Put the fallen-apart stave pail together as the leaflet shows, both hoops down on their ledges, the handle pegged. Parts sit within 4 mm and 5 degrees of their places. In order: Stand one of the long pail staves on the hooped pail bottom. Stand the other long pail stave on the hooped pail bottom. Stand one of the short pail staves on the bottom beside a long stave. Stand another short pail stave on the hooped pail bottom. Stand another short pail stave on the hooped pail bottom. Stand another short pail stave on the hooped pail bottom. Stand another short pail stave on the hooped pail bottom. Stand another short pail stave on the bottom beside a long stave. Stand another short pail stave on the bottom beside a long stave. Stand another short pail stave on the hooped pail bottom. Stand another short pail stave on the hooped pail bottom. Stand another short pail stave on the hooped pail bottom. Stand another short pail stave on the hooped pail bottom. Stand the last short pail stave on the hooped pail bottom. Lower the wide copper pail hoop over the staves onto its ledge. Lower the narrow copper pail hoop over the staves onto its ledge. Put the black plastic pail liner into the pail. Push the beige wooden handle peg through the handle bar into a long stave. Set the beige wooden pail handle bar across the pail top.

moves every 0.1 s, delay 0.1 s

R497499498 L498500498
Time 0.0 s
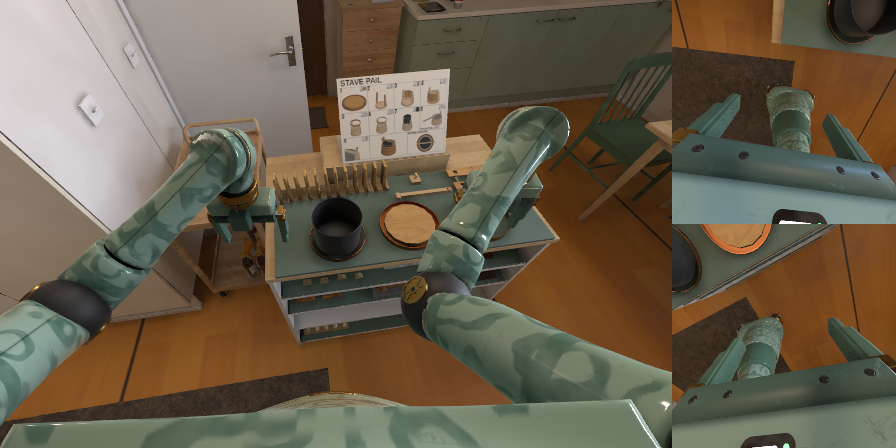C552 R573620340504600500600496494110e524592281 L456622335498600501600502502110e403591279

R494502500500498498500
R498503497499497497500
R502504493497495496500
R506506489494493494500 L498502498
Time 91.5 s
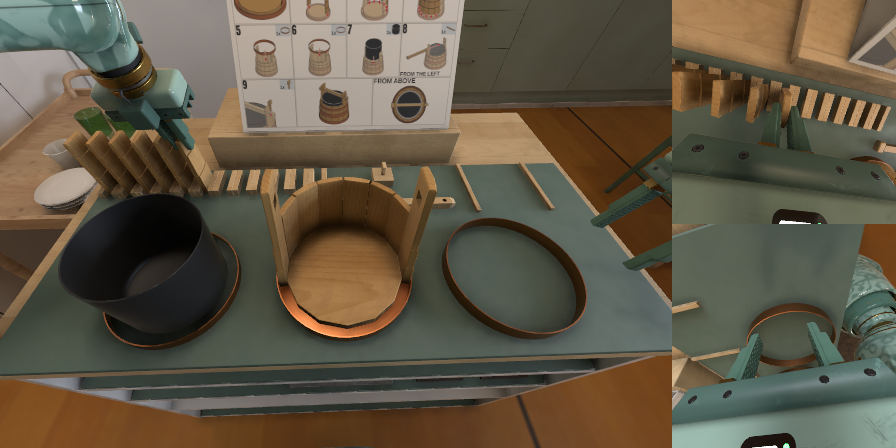C552 R595582305466594499503500400060e638536238 L434576354503596527600496502009e390515282

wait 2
L500496500
L500491500
L500484500
L500478499
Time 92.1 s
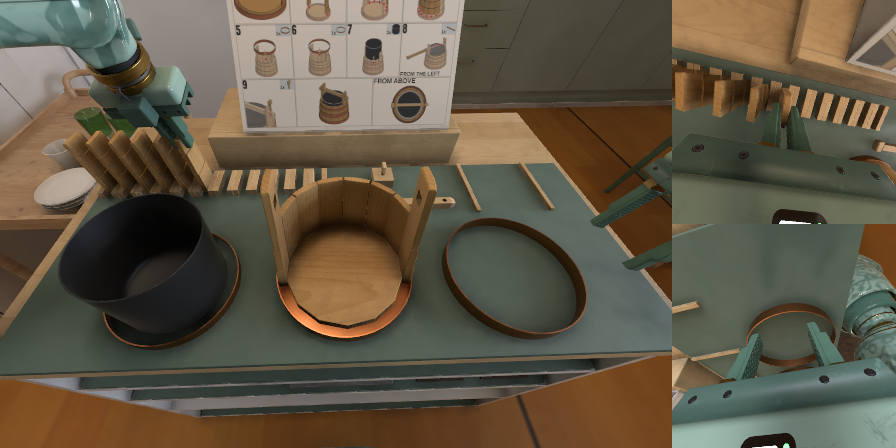C552 R595582305466594499503500400060e638536237 L434575355503596526600496502009e390514281

L500469498e504483495
L501461496500502500500
L505456485500504500500
L510456472500505500500
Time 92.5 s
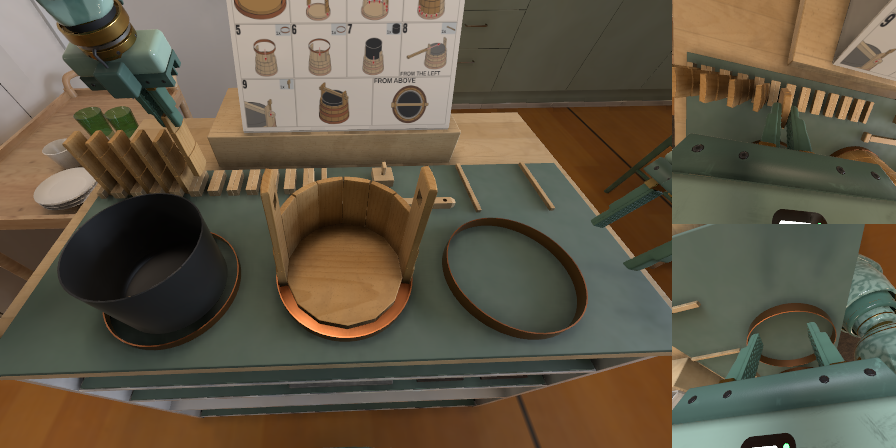C552 R595581305466594499503500400060e638536237 L434564354503596527600496502009e391508279

L515460460500506500500
L521465453499507500500
L531475451499507500500
L538485451499507500500
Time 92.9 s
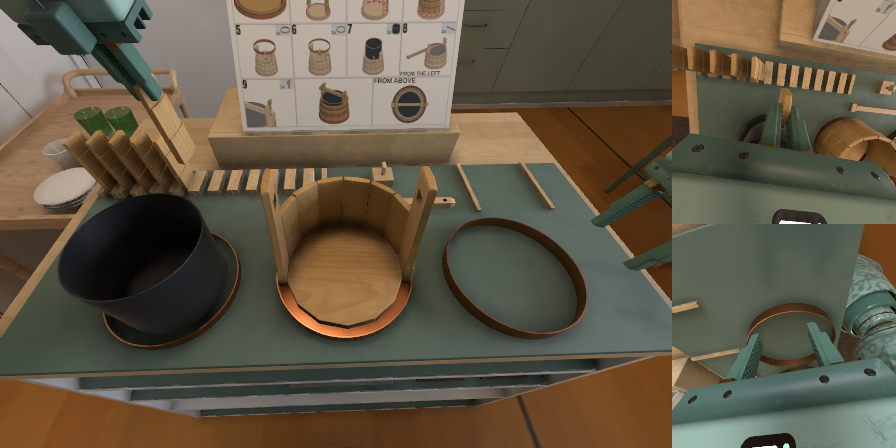C552 R595581305466594499503500400060e638536237 L440545339506596527600496492009e388500271

L541491450498507500500e505488494
L539494448498507500500e504491496
L534495445499507500500e502494497
L530494442499507500500e500495496
